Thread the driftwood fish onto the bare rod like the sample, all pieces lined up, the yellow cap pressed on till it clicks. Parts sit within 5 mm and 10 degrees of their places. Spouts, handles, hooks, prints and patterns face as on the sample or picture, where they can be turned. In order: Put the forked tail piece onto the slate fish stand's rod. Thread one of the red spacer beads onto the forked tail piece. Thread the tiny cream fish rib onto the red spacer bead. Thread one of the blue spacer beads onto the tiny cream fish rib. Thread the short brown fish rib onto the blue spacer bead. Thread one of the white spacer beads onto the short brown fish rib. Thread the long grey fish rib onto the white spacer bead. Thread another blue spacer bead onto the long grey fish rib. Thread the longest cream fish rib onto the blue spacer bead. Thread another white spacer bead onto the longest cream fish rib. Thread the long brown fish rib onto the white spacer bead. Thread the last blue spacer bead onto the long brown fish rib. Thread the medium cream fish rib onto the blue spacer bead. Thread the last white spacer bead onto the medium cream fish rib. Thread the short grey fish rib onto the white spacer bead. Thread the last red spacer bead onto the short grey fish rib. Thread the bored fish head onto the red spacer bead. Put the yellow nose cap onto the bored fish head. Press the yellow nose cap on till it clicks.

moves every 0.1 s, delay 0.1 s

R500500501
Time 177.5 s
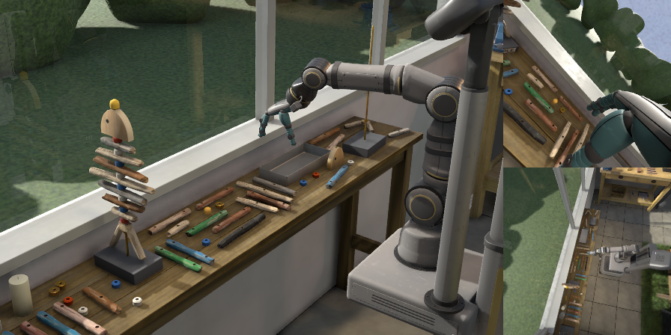C525 R518671662500600500421500561081t513490603i518589604m503590605e612629616

R500498501
R500492501e500492500
R500483501e500483500
R500474501e500476500
R500470501e500474500
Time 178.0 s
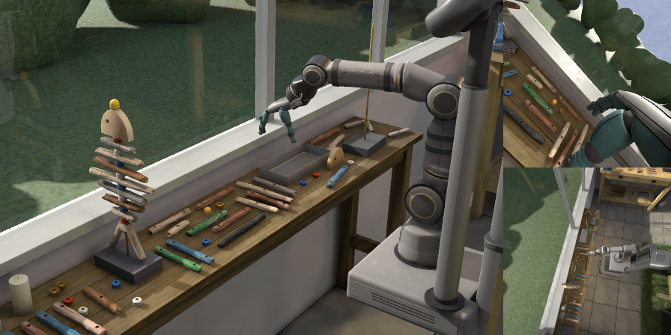C525 R518669662500600500421500561081t513490603i518589604m503590605e612626616

R500470501e500474500
R500472501e500474500
R500474501e500474500
R500474501e500474500
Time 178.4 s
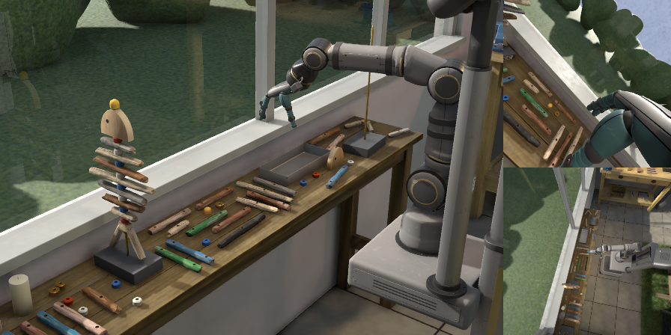C525 R518658662500600500421500561081t513490603i518589604m503590605e612617616

R500475501e500474500
R500477501e500474500
R500482501e500475500
R500489501
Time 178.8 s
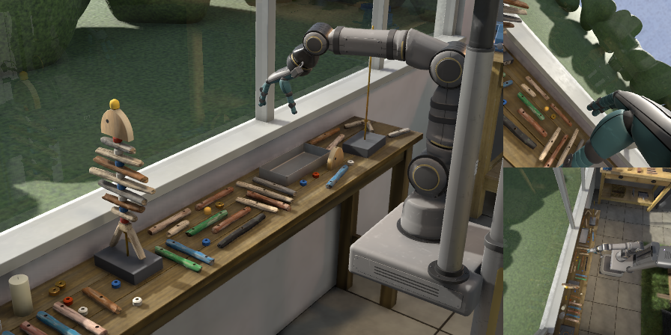C525 R518649662500600500421500561081t513490603i518589604m503590605e612608616

hold
hold
hold
hold
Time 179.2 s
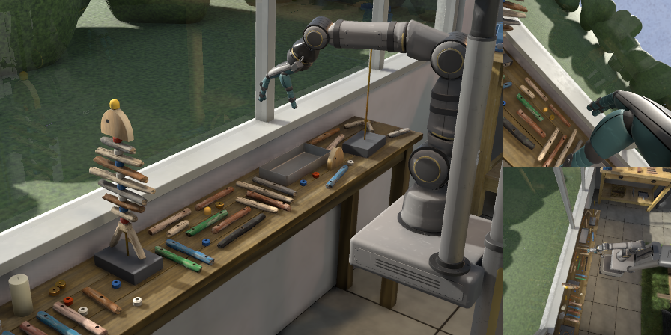C525 R518647662500600500421500561081t513490603i518589604m503590605e612604616

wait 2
Ri498500500m500490501
Ri497500500m500463490
Ri496500500m501451469
Ri497500500m502464462
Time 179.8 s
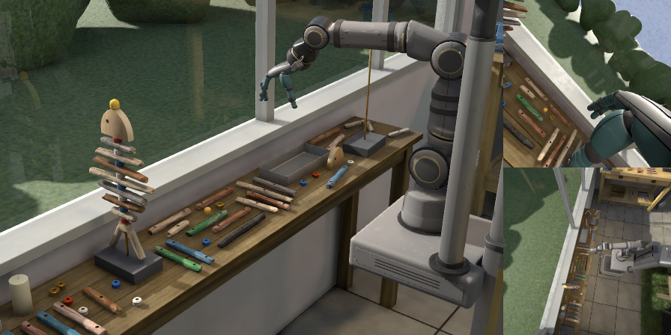C525 R518646663500600500421500561079t513490603i516589604m503574605e612604616

Rm501484471
Rm501496488
Rm500498494
Rm500500496
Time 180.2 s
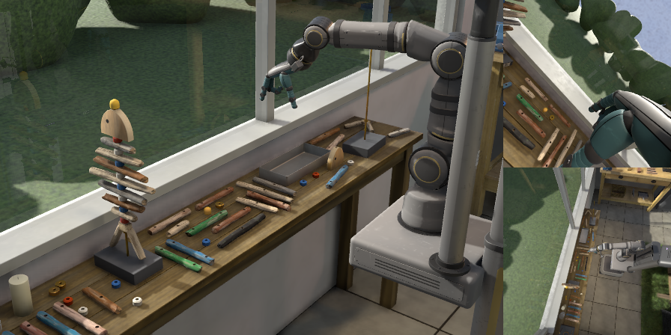C525 R518646663500600500421500561061t513490603i513589604m505537566e612604616

R499505501t500505501i499496501m500500497
R498516501t500510501i499490501
R496531503499501500500t500512501i500488501
R495545504499501501500t500513500i500487500
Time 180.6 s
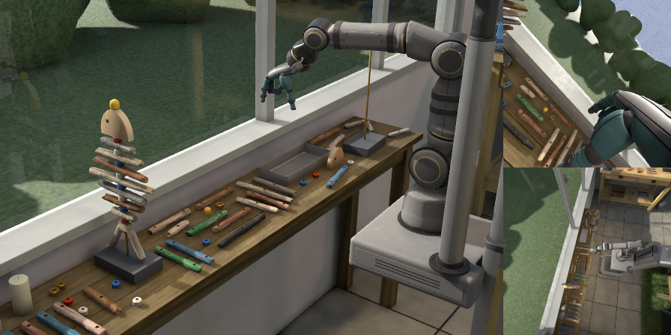C525 R518650663500600500421500561050t513497604i512581605m505537562e611604616

R493556505498502502500t500512500i500488500
R493562505497503502500t500512500i500488500
R494564505497504502500t500504500i500496500
R495564506497504503500t500514498i501487498m500500498
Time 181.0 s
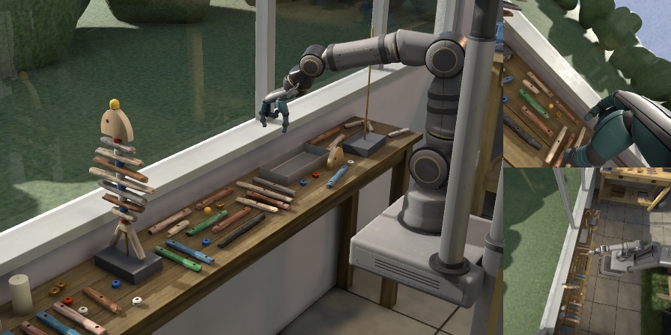C525 R516667664498600498422500563030t513510605i513567605m505537562e608604618

R498563507497504503500t500502500i500497500m501500500
R503563509496505503500t500502500m500500501
R511561512496505503500m500500501
R519558515497504504500
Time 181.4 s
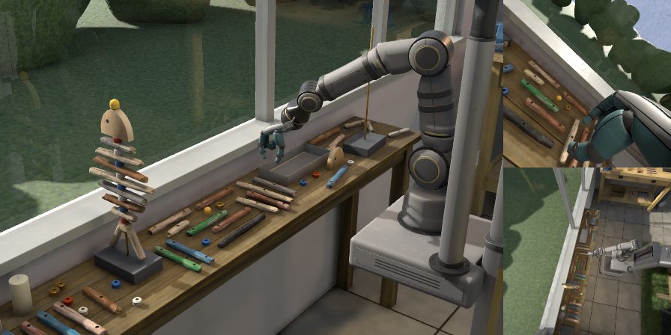C525 R515693667495600493426501568021t513516604i513562605m505537562e598605626

R527551518497504504500
R533542518497504503500
R534531518497503502500
R530520516498503502500
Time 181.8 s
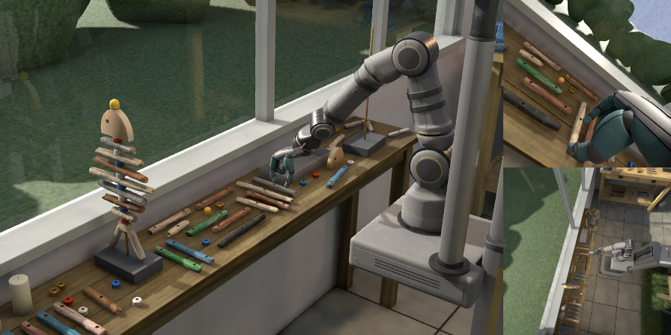C525 R525710672490599490430500571021t513516604i513563605m505537562e593607630

R522512512e498501503
R512505506
hold
hold
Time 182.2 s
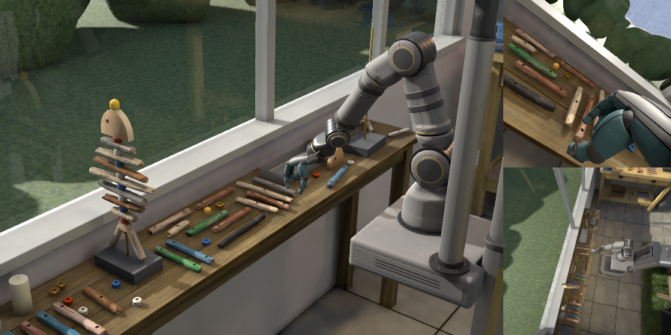C525 R532715675488599489431500572021t513516604i513563605m505537562e593607631

hold
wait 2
R500499502
hold
hold
